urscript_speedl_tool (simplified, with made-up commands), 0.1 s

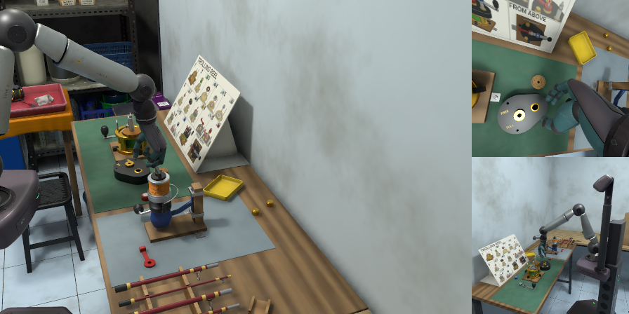R -266 711 1274, -53 84 4, 84 54 -7, 32, tips 15 24 124, 24 71 125, 7 71 125, -10 40 65, -21 39 59. Base. Camera 794, 1 48 88, 100 -3 0

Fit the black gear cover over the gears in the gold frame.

speedl(in_tool([0.020, -0.023, 0.003, -0.27, -0.41, -0.70]), a=5)
rq_move(176)
set_thumb([0.000, 0.000, 0.000])
set_index([0.000, 0.000, 0.000])
set_middle([0.000, 0.011, 0.000])
set_ring([0.000, 0.000, 0.000])
set_little([0.000, 0.000, 0.000])
set_base([0.000, 0.000, 0.00])
